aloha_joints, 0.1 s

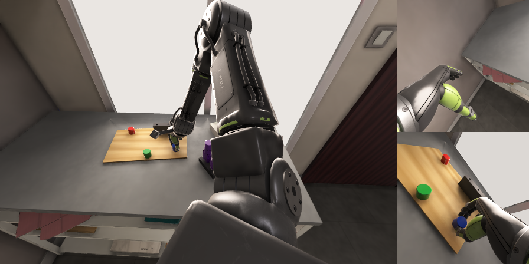R joints -40 135 -19 117 19 -30 146, 391 -482 36, -1 1 -100, 79 -61 -2, 26, tips 16 27 124, 24 68 126, 6 67 125, -10 40 64, -21 39 58. L joints 67 18 -39 93 32 -105 40, 580 111 231, 0 0 -100, -100 0 0, 96, tips 15 12 123, 21 -106 124, 4 -106 125, -13 -107 122, -28 -104 102. Torso joints 373. Base. Head -63 41. Camera 62 -77 570, 35 -67 -66, -89 -46 0
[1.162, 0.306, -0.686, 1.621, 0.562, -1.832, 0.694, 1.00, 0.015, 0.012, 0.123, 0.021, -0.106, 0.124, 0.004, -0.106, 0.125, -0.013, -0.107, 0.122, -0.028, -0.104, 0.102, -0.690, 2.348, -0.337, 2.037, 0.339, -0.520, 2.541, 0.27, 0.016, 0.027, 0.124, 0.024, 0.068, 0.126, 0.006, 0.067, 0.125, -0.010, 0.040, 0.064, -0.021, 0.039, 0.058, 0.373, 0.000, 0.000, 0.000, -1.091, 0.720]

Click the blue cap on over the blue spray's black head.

[1.162, 0.306, -0.686, 1.621, 0.562, -1.832, 0.694, 1.00, 0.015, 0.012, 0.123, 0.021, -0.106, 0.124, 0.004, -0.106, 0.125, -0.013, -0.107, 0.122, -0.028, -0.104, 0.102, -0.690, 2.347, -0.336, 2.037, 0.339, -0.521, 2.541, 0.11, 0.016, 0.042, 0.120, 0.023, 0.060, 0.123, 0.006, 0.059, 0.122, -0.010, 0.040, 0.061, -0.020, 0.040, 0.055, 0.373, 0.000, 0.000, 0.000, -1.090, 0.719]
